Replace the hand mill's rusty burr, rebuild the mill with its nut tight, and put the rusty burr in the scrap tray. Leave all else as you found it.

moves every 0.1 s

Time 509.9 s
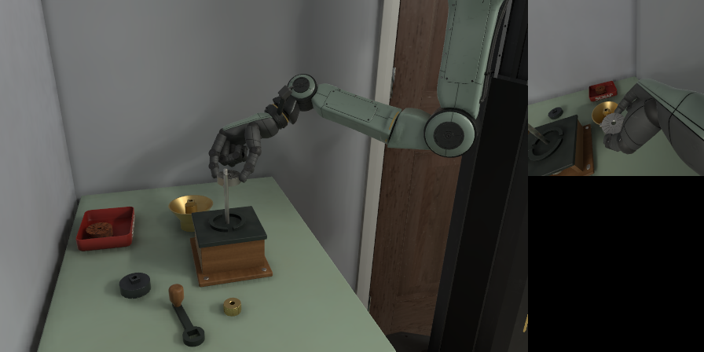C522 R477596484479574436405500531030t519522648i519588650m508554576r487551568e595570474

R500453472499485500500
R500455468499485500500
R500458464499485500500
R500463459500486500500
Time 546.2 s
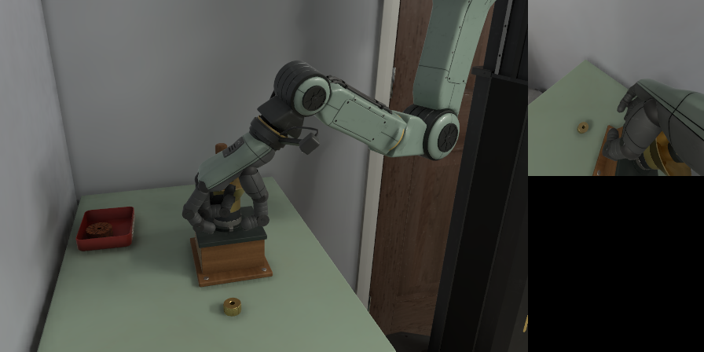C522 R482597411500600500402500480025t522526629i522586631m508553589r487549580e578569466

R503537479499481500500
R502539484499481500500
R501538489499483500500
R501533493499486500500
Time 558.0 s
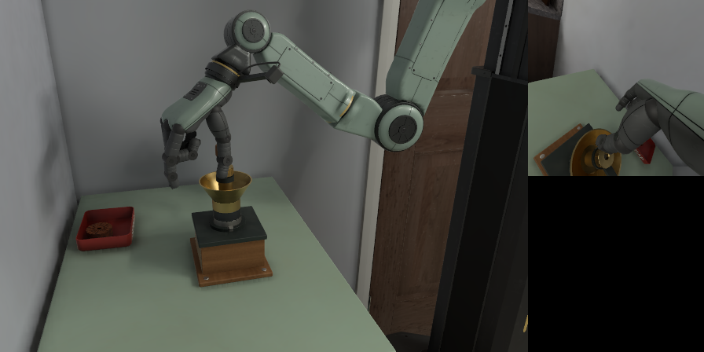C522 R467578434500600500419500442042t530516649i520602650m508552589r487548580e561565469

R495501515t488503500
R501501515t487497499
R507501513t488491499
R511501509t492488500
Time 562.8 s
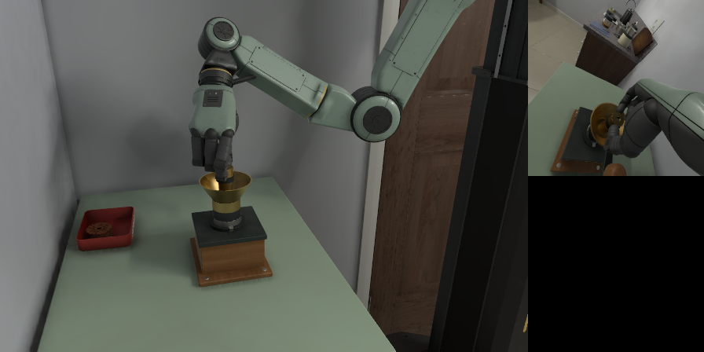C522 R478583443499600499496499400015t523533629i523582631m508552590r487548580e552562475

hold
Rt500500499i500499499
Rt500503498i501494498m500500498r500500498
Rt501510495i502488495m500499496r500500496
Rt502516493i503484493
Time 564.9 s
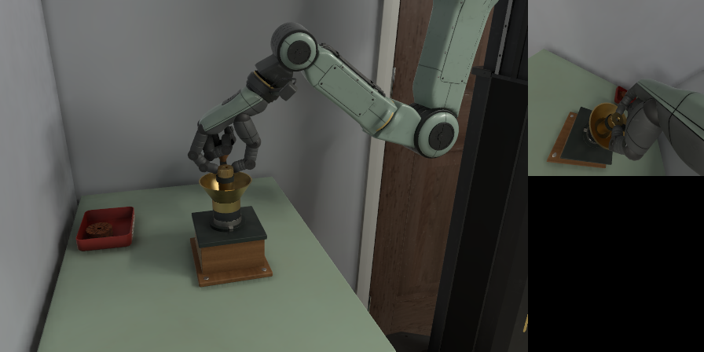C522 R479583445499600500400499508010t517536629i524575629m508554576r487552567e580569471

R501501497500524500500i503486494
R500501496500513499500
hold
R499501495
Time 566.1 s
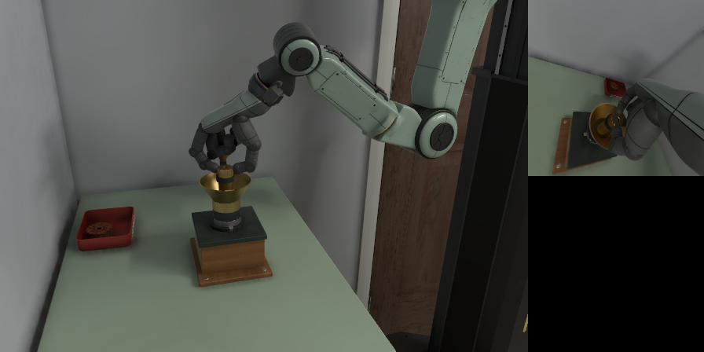C522 R479583444499600499405499530013t516534629i525577630m508554576r487552567e578569469

R500501499t504492501i499508500m500499504r500498504
Rt505489500i498509500m500499507r500497507
Rt504494499m500500507r500497508
Rt502499499m500500507r500499507
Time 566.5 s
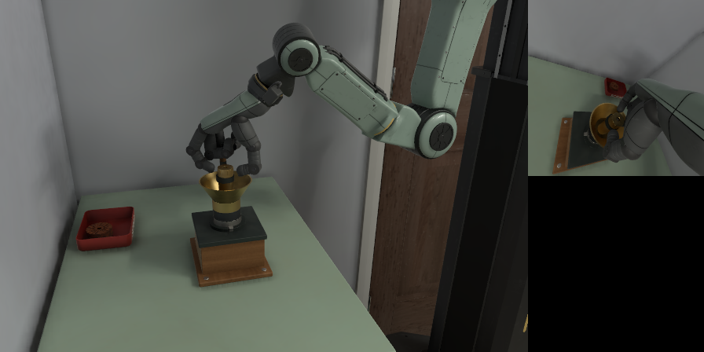C522 R479583444499600499405499530027t521524629i523587630m508554583r487548575e578569469

R500498500i499501501m500499506r500500506
R500496500500499501500t501500500i499501500m500499505
R501491500499497503500t499496503i498505503
R502487500499496505500t498492509i498508509m500500502
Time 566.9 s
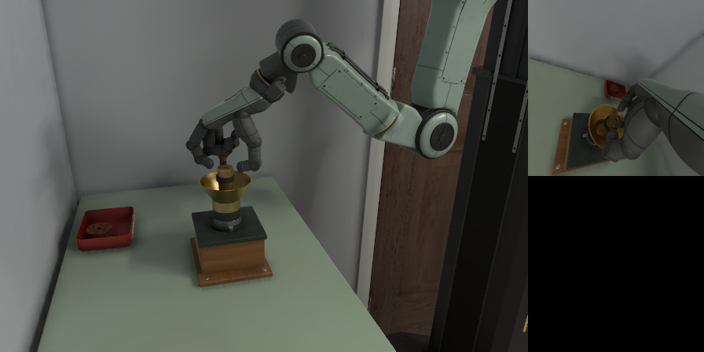C522 R479580444496600498404497527030t521523630i522590632m508553589r487549579e579569469

R503482499499497507500t497490514i498510514
R506477495497498510500t499491515i499508514
R509475491496499513500i499505509
R512474486496500515500
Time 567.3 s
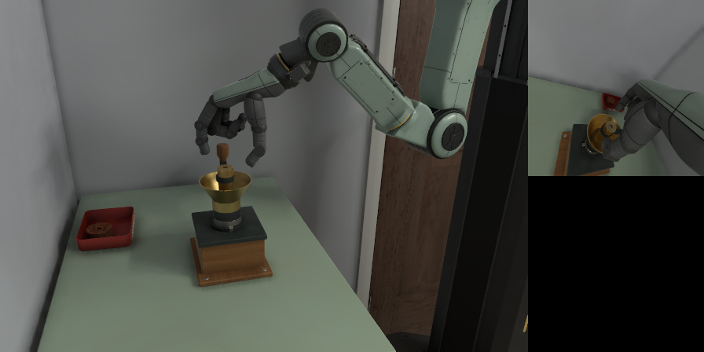C522 R481570441479598494405482525046t520512647i519601648m508553590r487549579e585570471

R515473483496500515500
R516474481495500516500
R515478482495500515500t500499500
R513482484496500513500
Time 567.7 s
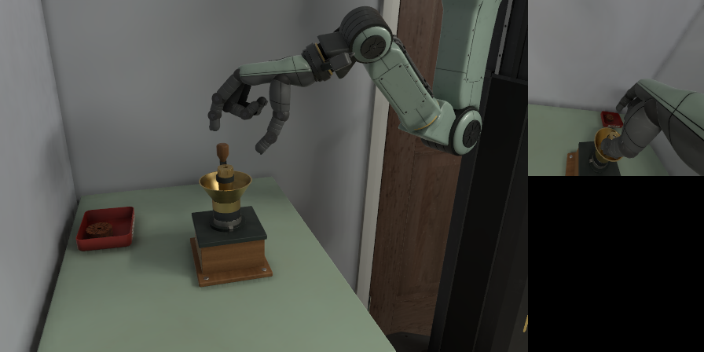C522 R487559433458590488412462527046t520512647i519601649m508553590r487549579e594570476

R509488488497500511500
R505496493497499507500
R501500498498499504500
hold
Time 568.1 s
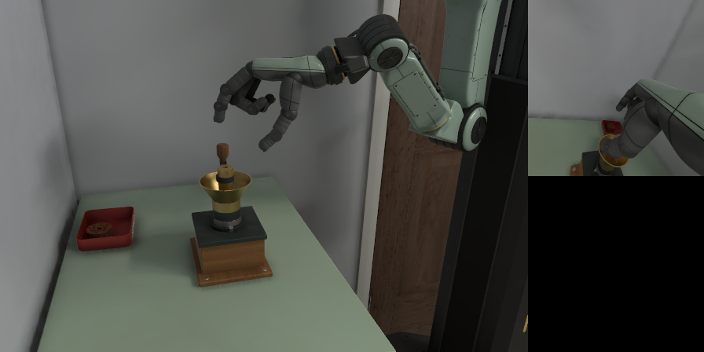C522 R488556430449585485416454528046t520512648i519601649m508553590r487549579e599570481

hold
hold
hold
hold
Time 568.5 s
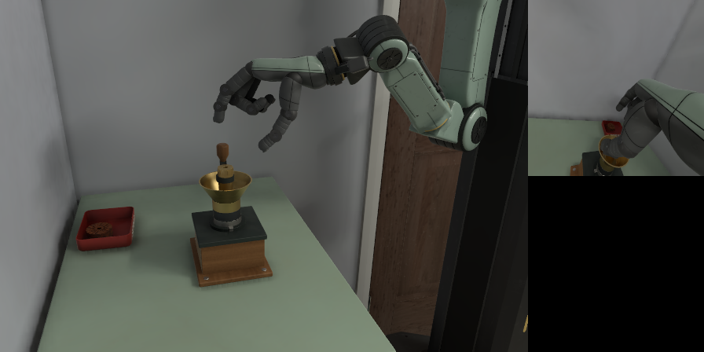C522 R488556430449585485416454528046t520512648i519601649m508553590r487549579e599570481

hold
hold
hold
hold
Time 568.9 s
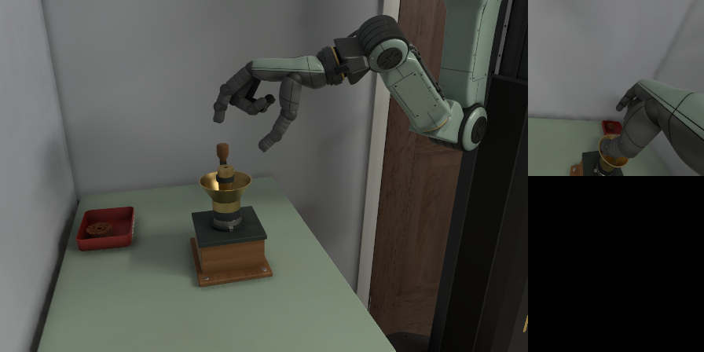C522 R488556430449585485416454528046t520512648i519601649m508553590r487549579e599570481

done
